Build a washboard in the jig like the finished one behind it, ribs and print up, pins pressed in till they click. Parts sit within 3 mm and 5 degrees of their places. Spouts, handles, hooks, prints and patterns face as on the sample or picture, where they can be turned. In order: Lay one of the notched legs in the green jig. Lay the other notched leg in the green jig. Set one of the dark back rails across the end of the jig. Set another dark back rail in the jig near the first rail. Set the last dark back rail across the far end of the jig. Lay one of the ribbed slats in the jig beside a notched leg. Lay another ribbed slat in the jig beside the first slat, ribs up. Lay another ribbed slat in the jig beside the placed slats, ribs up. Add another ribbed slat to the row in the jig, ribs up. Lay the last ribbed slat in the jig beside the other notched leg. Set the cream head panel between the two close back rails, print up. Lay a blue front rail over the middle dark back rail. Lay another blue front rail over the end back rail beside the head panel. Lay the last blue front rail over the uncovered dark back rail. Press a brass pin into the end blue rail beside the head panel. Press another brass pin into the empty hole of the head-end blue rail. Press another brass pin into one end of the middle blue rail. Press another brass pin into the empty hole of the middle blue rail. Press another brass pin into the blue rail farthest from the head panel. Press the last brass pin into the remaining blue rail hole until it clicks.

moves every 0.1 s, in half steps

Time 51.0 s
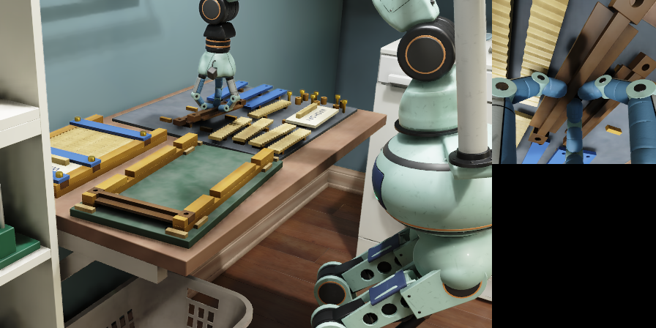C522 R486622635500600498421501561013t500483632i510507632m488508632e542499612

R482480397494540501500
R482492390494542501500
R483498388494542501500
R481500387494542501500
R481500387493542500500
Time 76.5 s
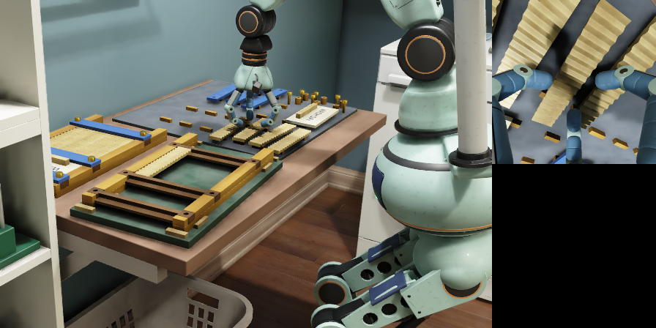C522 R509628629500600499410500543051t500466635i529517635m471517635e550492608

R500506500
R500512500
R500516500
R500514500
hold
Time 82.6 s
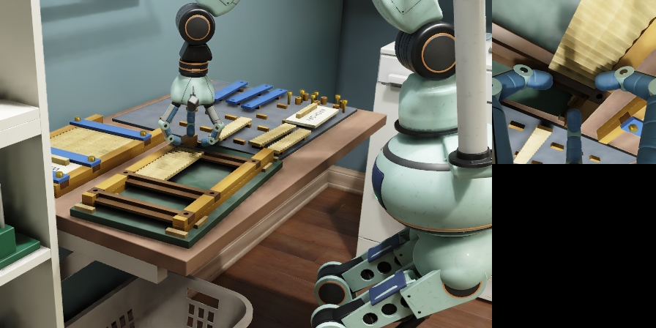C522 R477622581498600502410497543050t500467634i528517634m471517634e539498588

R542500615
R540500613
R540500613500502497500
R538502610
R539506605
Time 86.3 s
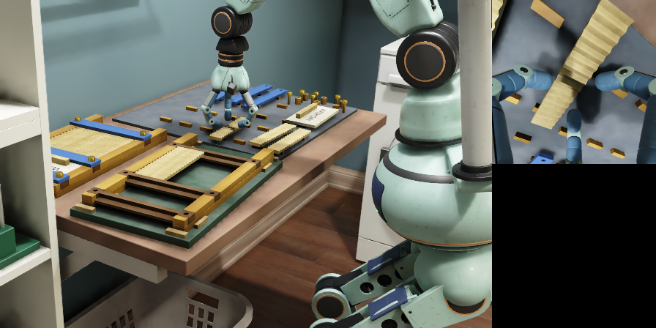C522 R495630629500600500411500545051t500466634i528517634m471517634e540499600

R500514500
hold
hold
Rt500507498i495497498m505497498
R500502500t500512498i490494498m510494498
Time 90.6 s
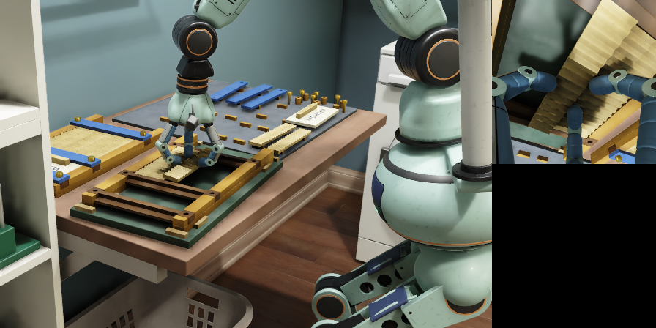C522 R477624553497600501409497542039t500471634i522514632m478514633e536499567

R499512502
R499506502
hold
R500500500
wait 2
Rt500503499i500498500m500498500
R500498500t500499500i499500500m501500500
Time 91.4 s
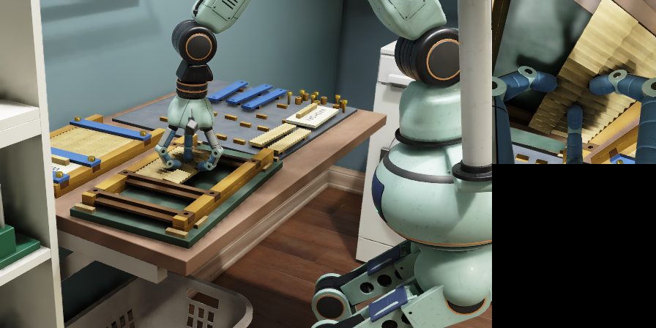C522 R477626553497600501409497542039t500471634i522514633m478514633e535500567

Rt500498500i502501500m498501500
R500498500t500495500i504502500m496502500
R500492503t500496501i506503501m494503501
R504484508i505502502m495502502
R523482526500502497500i504501502
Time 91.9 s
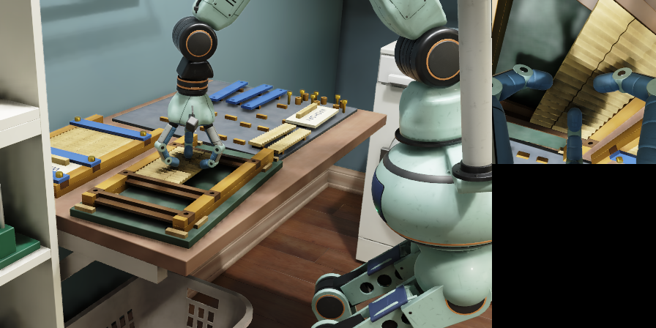C522 R477624554497600501409497542048t500466635i527517633m473516634e536498568

R543486547
R563490571500504500500i501500500m499500500
R575496584500504500500
R581498590500504497500
R581498590500504497500
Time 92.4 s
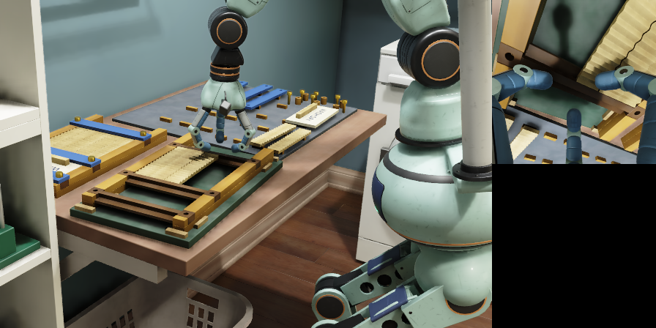C522 R495622573498600500411498545051t500466635i529517634m472517634e547490576

R580500592501504498500
R581500593501506498500
R582500592
R579500589501504496500
R574506586501504496500
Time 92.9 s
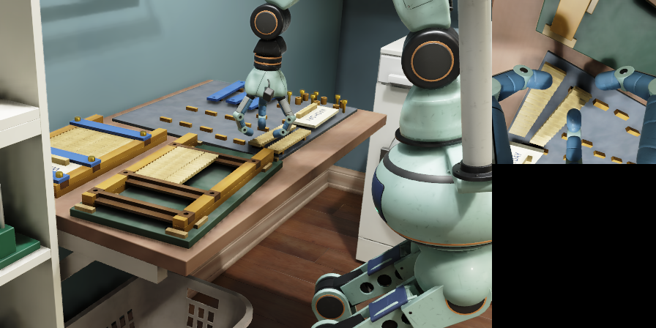C522 R517622597499600499413499549051t500466635i529517634m471517634e559485584

R572512579502504497500
R556520563501504498500
R538526543501502498500
R518524523
R505516506
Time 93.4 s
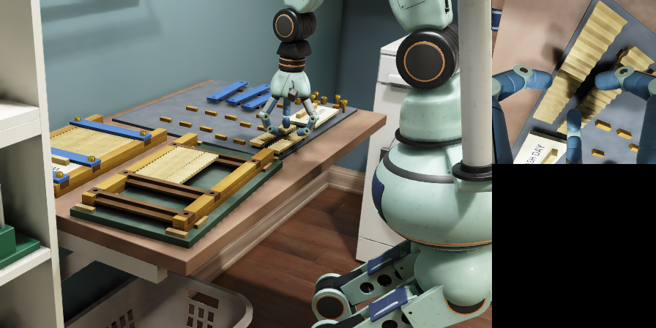C522 R530627612500600499414500551051t500466635i529517634m471517634e558486590

R500508500
hold
hold
R500506500
R499514502
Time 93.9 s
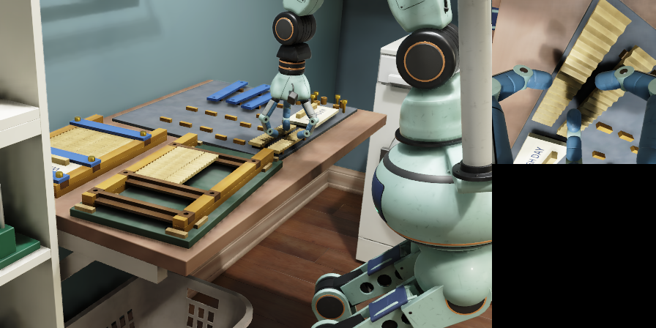C522 R530629612500600500414500551051t500466635i529517634m471517634e557487591

R499516502
R500512500
hold
R500502500
Rt500507498i495497498m505497498
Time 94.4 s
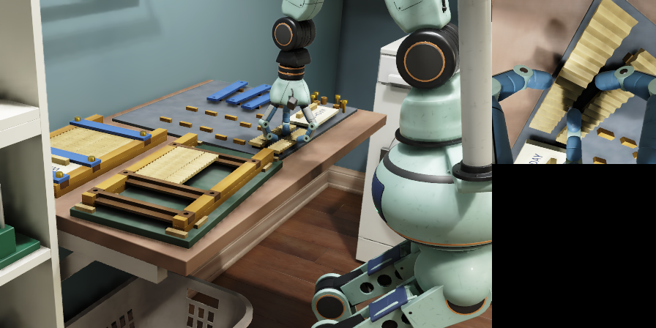C522 R530631612500600500414500551051t500466635i529517634m471517634e554488592

Rt500513498i490494498m510494498
R500502500
Rt500498500i495497499m501499499
Rt500495500i495495499
Rt500507497i498496497m503496497
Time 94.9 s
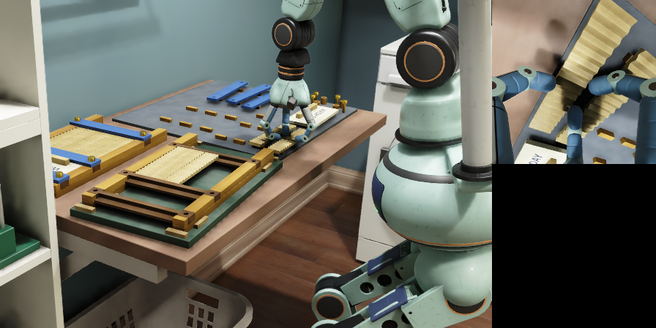C522 R530631612500600500414500551039t500469634i520513633m477514633e554488592

hold
Rt500510498
R498502499m502495499
Ri499496499
hold
hold
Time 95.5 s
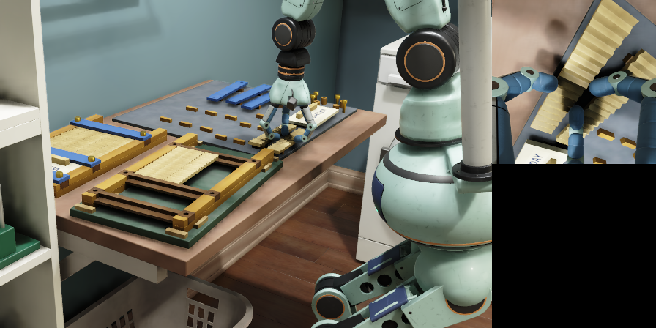C522 R530631612501600500414501551037t500472634i520515633m479516633e554488592

R500490500
R495474497
R483458476
R467454453
R449464430500498503500
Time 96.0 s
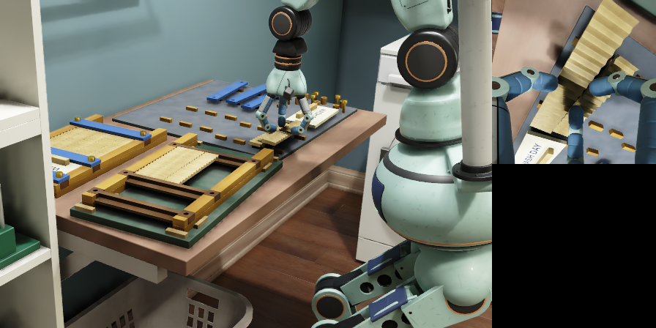C522 R526624606500600500414500551037t500472635i520515633m479515633e560484586

R437480412500496503500
R431492403500496503500
R430498400499496502500
R429500399499496502500
R432502402500496503500
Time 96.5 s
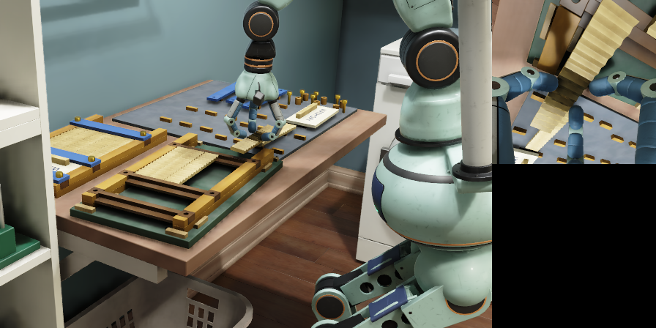C522 R508621581499600502412498548037t500472635i520515633m479515633e556486579

R432502402499496504500
R434502403498496503500
R434502405499496502500
R440504414499496502500
R450508431
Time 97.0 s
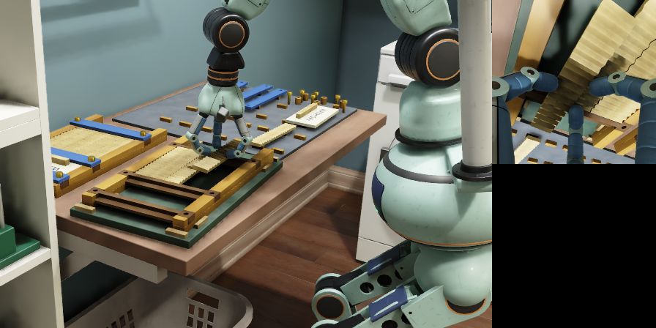C522 R490621556497600503411496545037t500472635i520515633m479515633e545492569

R465510452499498502500
R482510473
R494508491
R498506499499500502500
hold
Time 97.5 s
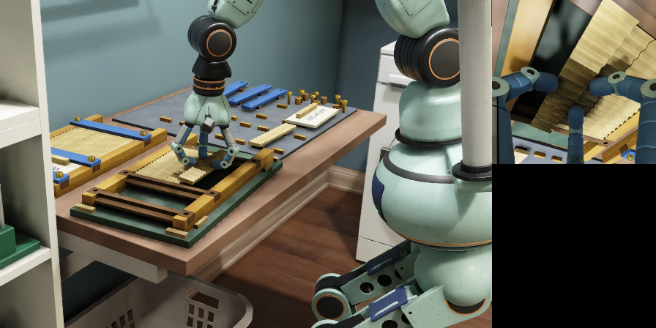C522 R485623549496600503410495544037t500472635i520515633m479515633e541495566

hold
hold
R500502503499498494500
R499506502498498489500
R497512500
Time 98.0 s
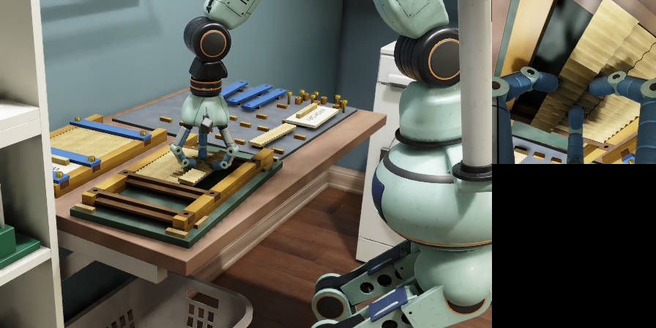C522 R485624549501600501410500543037t500472635i520515633m479515633e539496566

R500516500498500496500
R500512500498500499500
R498506503
R499502502
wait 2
R500500500t500506497i500497499m502496499
Rt500502498i503499500m498498500
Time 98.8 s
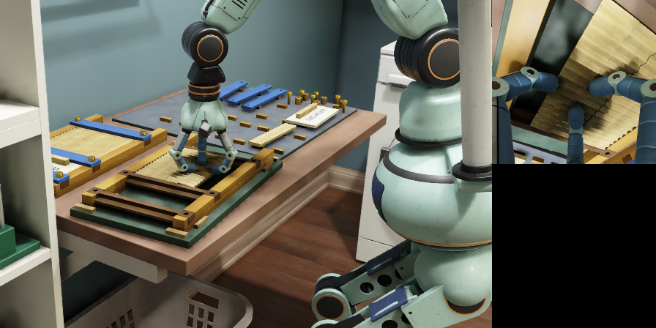C522 R485626549501600501410501543037t500472635i520515632m479515633e537498566

R497500500t500497499i507501501m494500501
R499498502t500495499i508501501m493501501
R500490503t500495499i508502501m493502501
R504484508t500497499i505502501
R515482530500502500500t500498501i502501502m498501501
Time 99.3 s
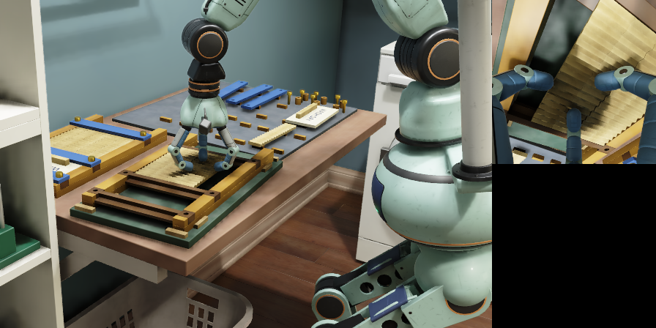C522 R485624550501600501410501543050t500467634i529517633m472516634e538497567

R530486558500504500500i500500501
R543492586500504500500t500500501
R550496603500504500500
R554498611500506500500
R556498612500506500500
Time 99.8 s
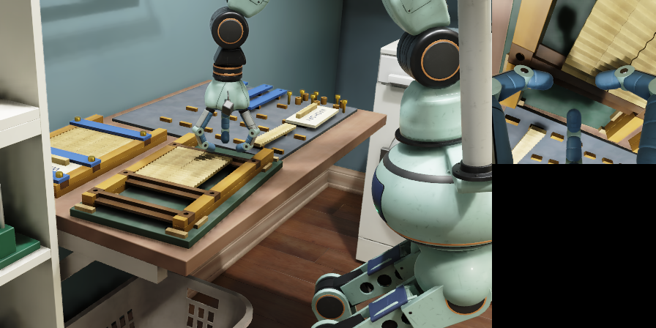C522 R496622573501600500412501547051t500467635i529517635m471517635e547490576

R556498612503506500500
R554500608503506500500
R556502612501506498500
R554502611501506498500
R552506604503506500500
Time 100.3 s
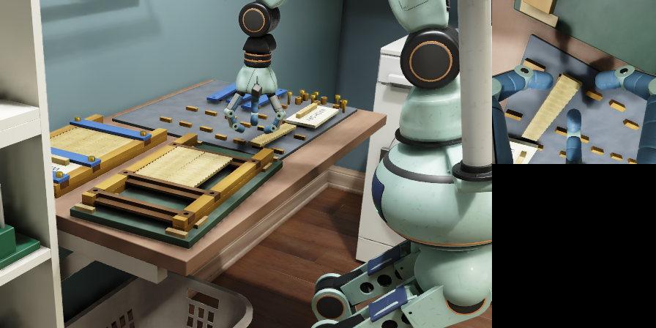C522 R512622604500600499415501552051t500467635i529517635m471517635e555487586

R549510595503506500500
R538520578
R525526552501502498500
R512524528
R503516509
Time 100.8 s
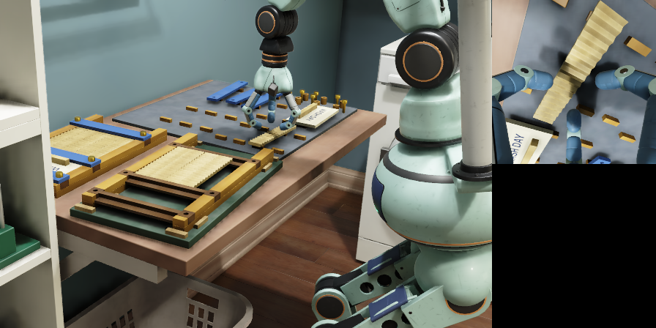C522 R521627621500600499416501555051t500467635i529517635m471517635e553489595

hold
hold
hold
R498508499
R498514499
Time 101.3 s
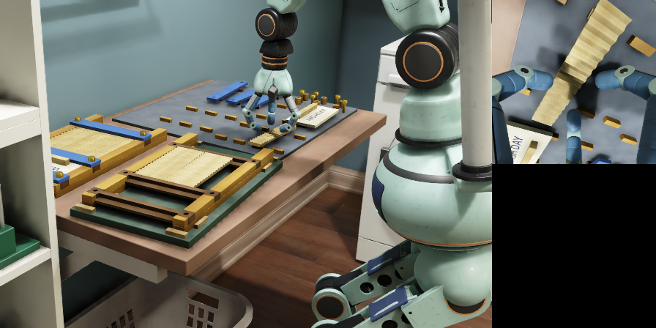C522 R521628621500600500416500555051t500467635i529517635m471517635e552490595

R500514500
R500512500
hold
hold
R500500500t500506498i495497498m505497498
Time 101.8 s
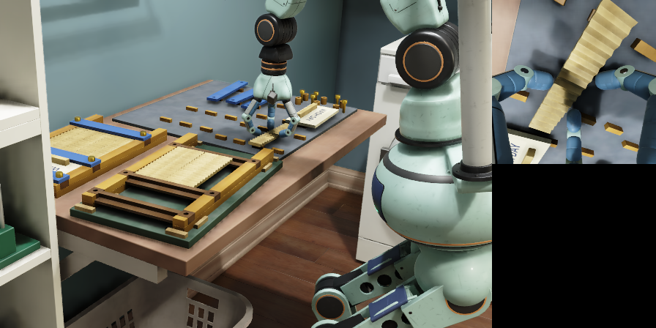C522 R520631621501600500416500555051t500467635i529517635m471517635e550491596

R500502500t500512498i490494498m510494498
Ri490494498m510494498
Rt500498500i495497499m501499499
Rt500495500i495495499
Rt500497499i498496497m503496497
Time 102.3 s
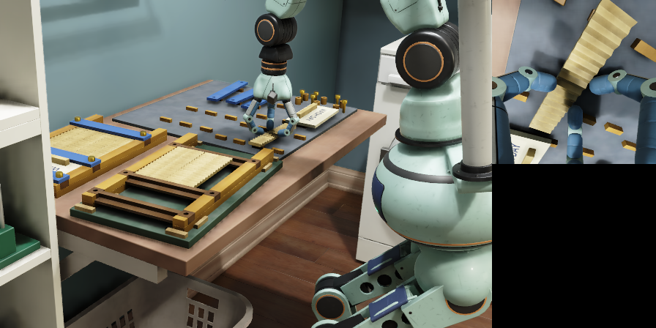C522 R520631621501600500416500555039t500470634i521514634m477514633e550492596

Rt500500499
R500502500t500502499i500499499m505497499
Rm502498500
Ri501499501m501497500
Rm500497499
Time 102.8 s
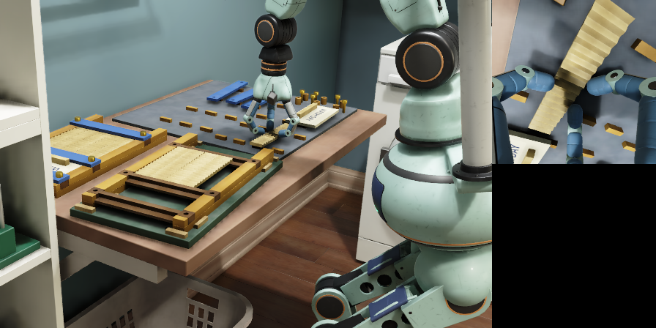C522 R520632621501600500416501555037t500469633i520512632m480513632e550492596

hold
hold
R501488498
R499472494
R489458470t500502499i497499498m502499499
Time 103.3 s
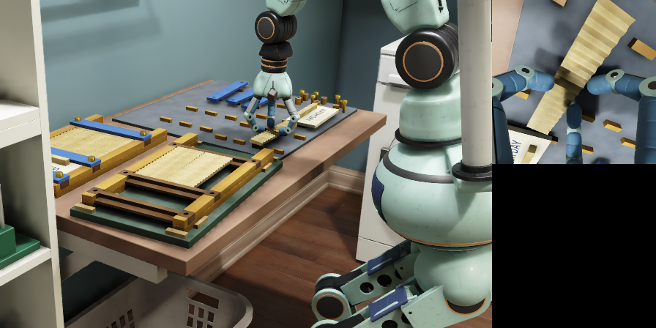C522 R520629621500600500416500555037t500468633i521512633m480512632e552490595

R477452445500498500500
R466464416500496500500
R459480394499496502500i499498500m501498500
R455492386499496502500
R456498384500494500500
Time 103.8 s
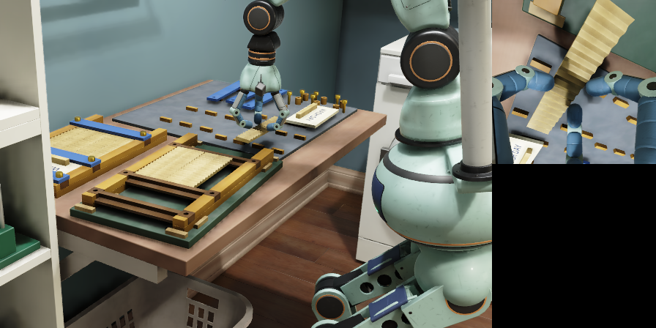C522 R511621597500600501415499552035t500468633i519512632m481512632e556486583

R456502384499494502500
R456502381497496500500
R456502384497496500500
R455502383497494500500
R458502388497494500500
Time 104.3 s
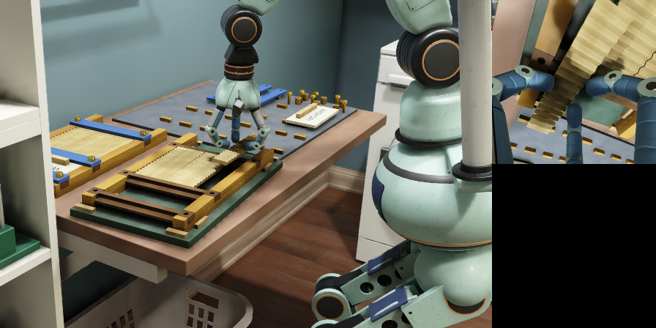C522 R499621566500600501412499548035t500468633i519512632m481512632e550489574

R461504395499496502500
R467510414499496502500
R478512441
R487512469
R495510489
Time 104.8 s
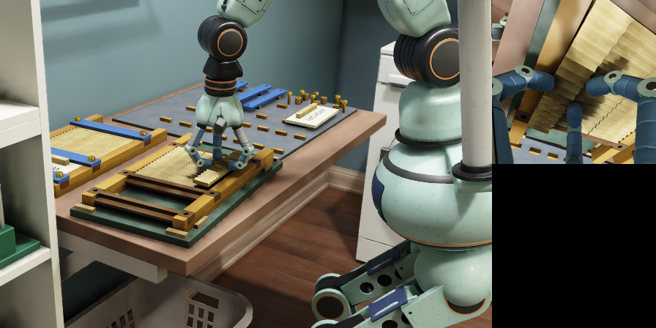C522 R492623546500600502411499546035t500468633i519512632m481512632e543494566

R498506499
hold
hold
hold
R499502502498496499500
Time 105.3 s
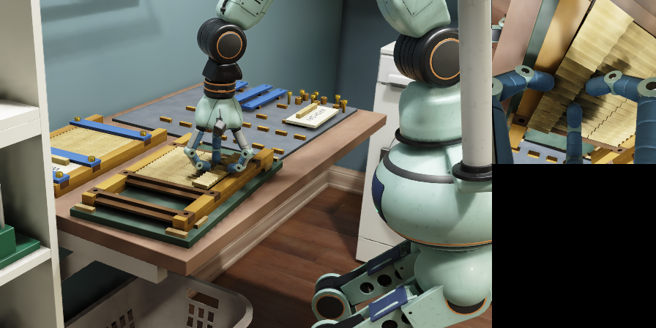C522 R491624546499600501411499545035t500468633i519512632m481512632e542494565

R499504502497494498500
R499508502
R499512502
R500510500
R500506500
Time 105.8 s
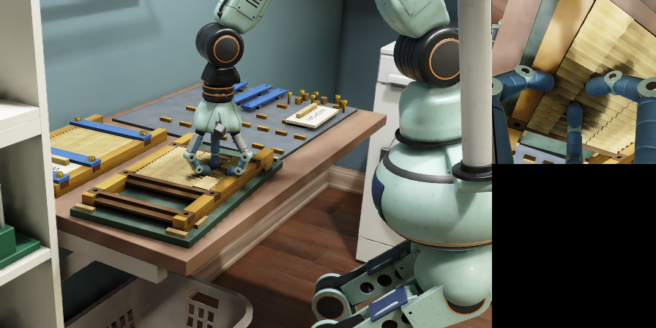C522 R491626546500600499410501543035t500468633i519512632m481512632e541495565

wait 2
Rt500501499i499499499m501499499
R500498500t500501500i500499500m500499500
Rt500499501i501501500m499501500
R500498500t500497504i503502500m497502500
R500492503t500494507i505503500m495503500
